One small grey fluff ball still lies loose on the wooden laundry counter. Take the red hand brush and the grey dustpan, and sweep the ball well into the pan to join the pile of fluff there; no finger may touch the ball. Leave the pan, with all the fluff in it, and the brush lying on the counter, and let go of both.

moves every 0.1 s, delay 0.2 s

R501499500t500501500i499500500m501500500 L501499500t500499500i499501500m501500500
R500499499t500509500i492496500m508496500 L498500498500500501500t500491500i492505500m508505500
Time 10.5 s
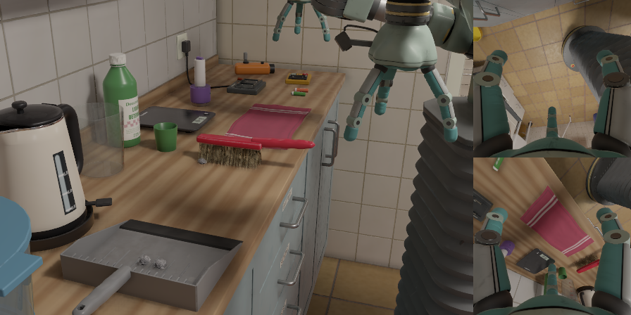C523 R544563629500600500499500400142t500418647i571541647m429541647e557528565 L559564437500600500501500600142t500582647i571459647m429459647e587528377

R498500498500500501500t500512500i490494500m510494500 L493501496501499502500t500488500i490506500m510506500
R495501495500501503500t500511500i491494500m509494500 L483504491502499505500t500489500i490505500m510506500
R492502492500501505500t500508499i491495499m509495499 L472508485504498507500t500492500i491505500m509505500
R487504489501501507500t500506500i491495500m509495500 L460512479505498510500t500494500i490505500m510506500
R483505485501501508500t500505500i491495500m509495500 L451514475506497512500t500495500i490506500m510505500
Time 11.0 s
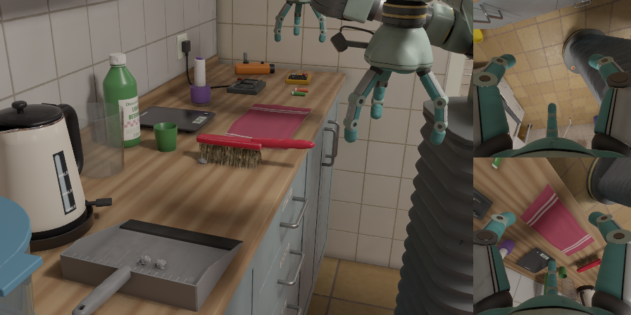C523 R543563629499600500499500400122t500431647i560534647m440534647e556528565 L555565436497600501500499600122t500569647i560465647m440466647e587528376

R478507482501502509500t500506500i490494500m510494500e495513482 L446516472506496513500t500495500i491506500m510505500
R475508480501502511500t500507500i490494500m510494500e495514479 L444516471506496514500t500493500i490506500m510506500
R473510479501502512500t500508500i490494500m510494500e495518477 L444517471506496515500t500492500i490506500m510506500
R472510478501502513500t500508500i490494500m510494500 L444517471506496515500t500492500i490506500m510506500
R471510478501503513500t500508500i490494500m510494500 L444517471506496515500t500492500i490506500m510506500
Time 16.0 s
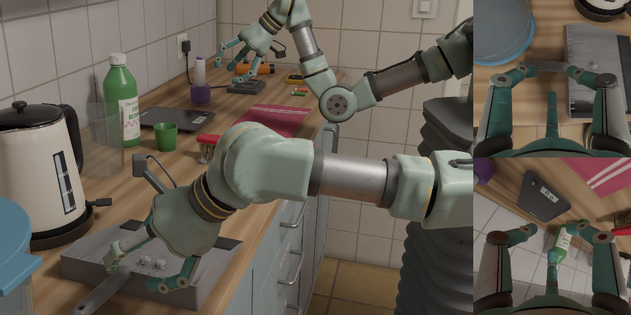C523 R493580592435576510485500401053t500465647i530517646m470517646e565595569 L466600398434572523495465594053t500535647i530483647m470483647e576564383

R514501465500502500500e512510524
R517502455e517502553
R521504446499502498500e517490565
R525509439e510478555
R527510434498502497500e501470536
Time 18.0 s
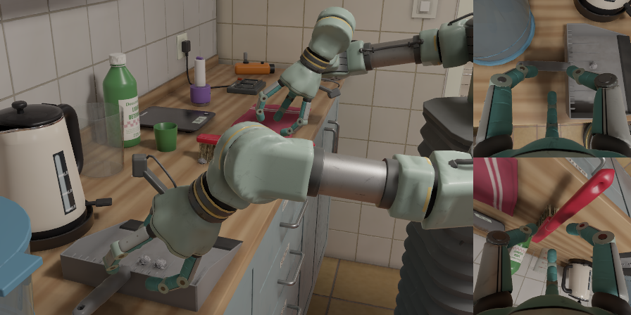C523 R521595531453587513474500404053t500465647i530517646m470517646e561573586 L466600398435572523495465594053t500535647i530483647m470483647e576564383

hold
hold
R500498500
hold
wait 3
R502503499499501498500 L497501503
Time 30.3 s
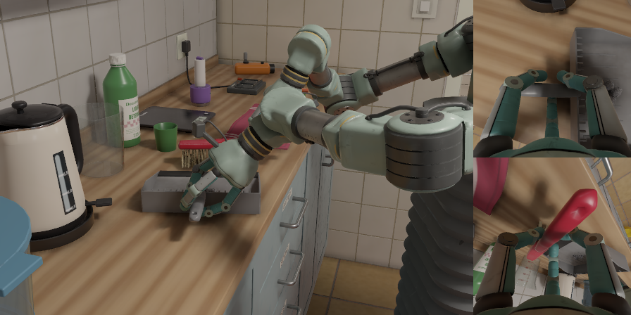C523 R514607532459591501498500400022t500478646i516510644m487511644e568594581 L479612463431572500464465587022t500519646i517490647m484490646e561562406

Rt500498499i503502499m496502499 Lm496497501
Rt500493500i508505501m489505501 Lm500500501
R502499500t500493500i509505502m488504502 Lm502501501
Rm490503502
Ri504502501
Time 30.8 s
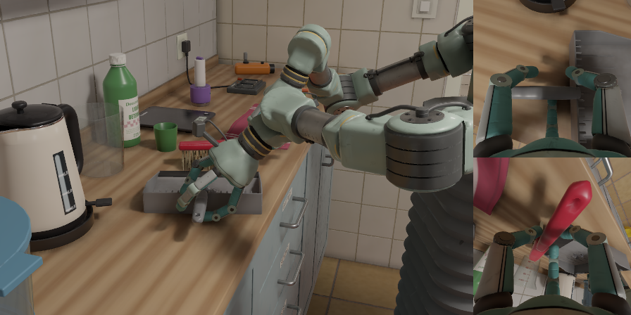C523 R514607532459591501498500400033t500472647i520512644m482514645e568594581 L479612463431572500464465587052t500533646i529483646m470482646e561562406

Rt500500499 Lt500502500i501499500m499499500
R502495500t500492500i508505500m490504500 L505496500t500510500i508495500m492495500
R503490501t500489500i511506500m485507500 L510490500t500510500i509495500m491495500
R504479500500500501500m488506500 L519480500
R506469500500500503500m495503500 L528469500t500503500
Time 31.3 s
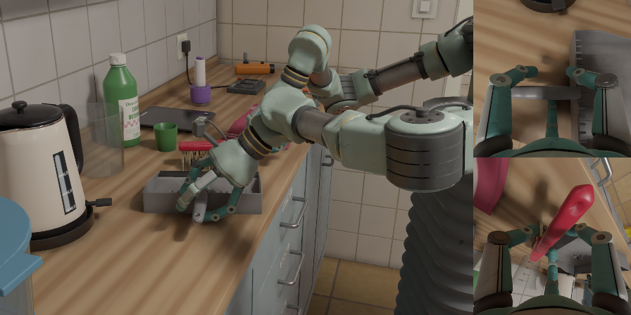C523 R514607532459591501498500400051t500466646i529517646m472517646e568594581 L479612463431572500464465587056t500536647i531482646m469482646e561562406

R507460500500500506500 L532460500
R508457500500500509500t500499500m501499500 L532453499
R507461500500500510500 L526456500
R505469500500500509500 L519463500
R503480500500500506500 L512476501
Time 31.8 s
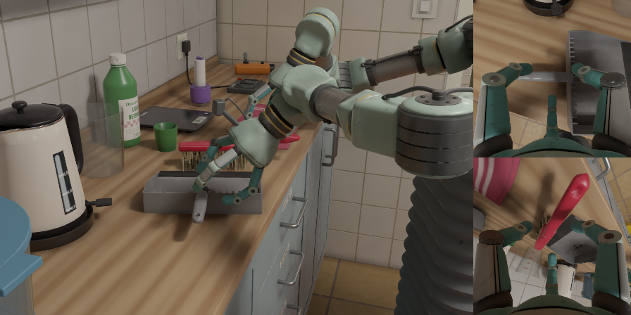C523 R516596533454589501498500400072t500457647i538522646m461523646e565584584 L489600463430572500464465586071t500544646i538478646m462478646e563554401

R502489500 L506486500
hold
hold
hold
hold
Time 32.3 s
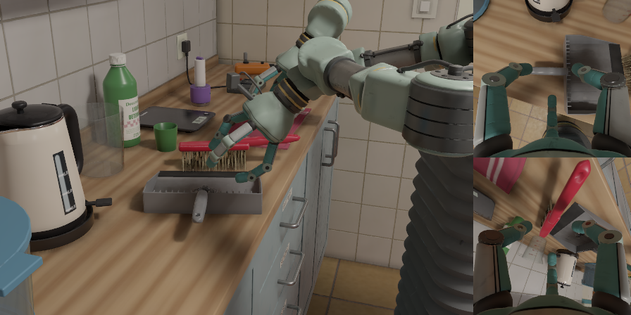C523 R517588532447585501498500400072t500456647i538522646m462522646e563579586 L494591463431572500464465587071t500544646i538478646m462478646e564547399

hold
hold
hold
hold
hold
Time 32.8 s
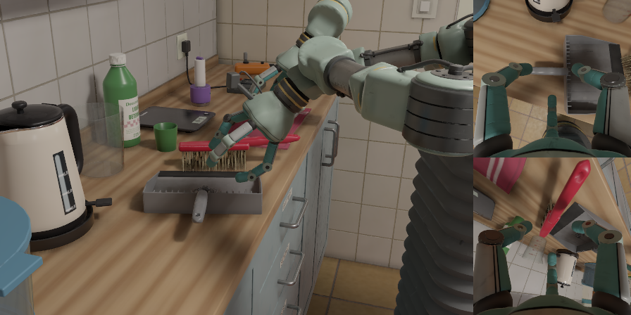C523 R517587532447585501498500400072t500456647i538522646m462522646e563579586 L494591463431572500464465587071t500544646i538478646m462478646e564547399

hold
hold
hold
hold
hold
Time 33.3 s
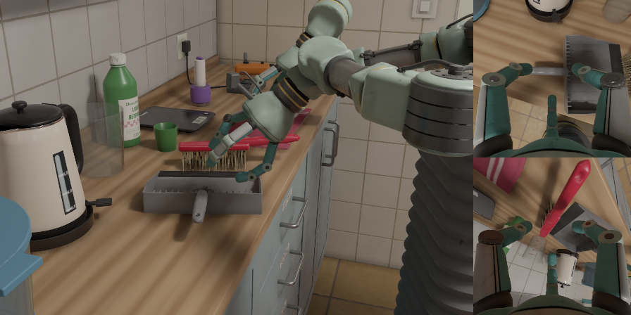C523 R517587533447585501498500400072t500456647i538522646m462522646e563579586 L494591463431572500464465587071t500544646i538478646m462478646e564547399

done
